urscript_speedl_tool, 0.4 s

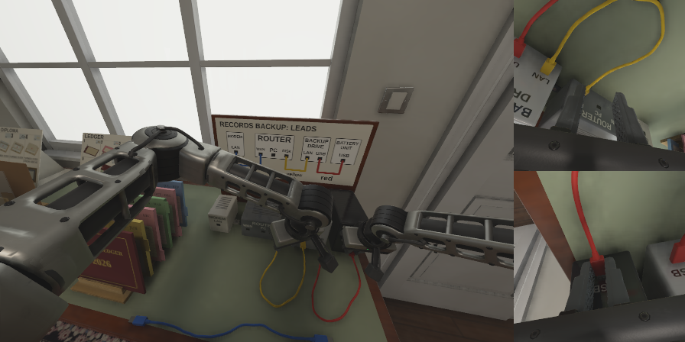R 290 470 331, 5 93 36, -99 0 14, 15. L 77 401 301, -11 94 33, -95 -1 -30, 34. Base. Camera 521, 0 50 87, 100 0 0

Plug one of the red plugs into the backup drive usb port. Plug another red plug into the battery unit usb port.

speedl(in_tool([-0.022, 0.000, 0.006, 0.00, 0.00, 0.00]), a=5) # right
rq_move(255) # right
speedl(in_tool([0.000, 0.000, 0.000, 0.00, 0.00, 0.00]), a=5) # left
rq_move(176) # left
set_base([-0.001, 0.000, -0.001])
